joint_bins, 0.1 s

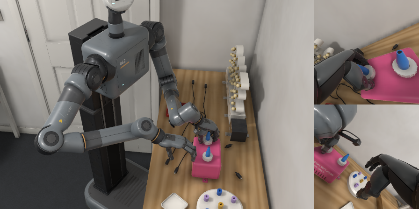R joints 11 74 -48 137 1 -41 59, 479 -141 230, 33 7 -94, 82 48 32, 75, tips 16 1 123, 28 92 124, 6 92 125, -17 92 121. L joints 13 10 -45 101 -21 -107 93, 487 93 122, -1 -1 -100, -62 -78 1, 47, tips 17 -15 123, 26 -78 125, 6 -79 125, -15 -79 121. Torso joints 771. Base. Camera 890 -936 1284, -42 63 -66, 83 56 0

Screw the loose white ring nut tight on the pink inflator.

128 128 128 128 128 127 128 198 128 128 128 128 128 128 128 128 128 128 128 128 129 124 131 125 126 124 135 62 128 130 128 128 126 128 128 126 128 128 126 128 128 128 128 128
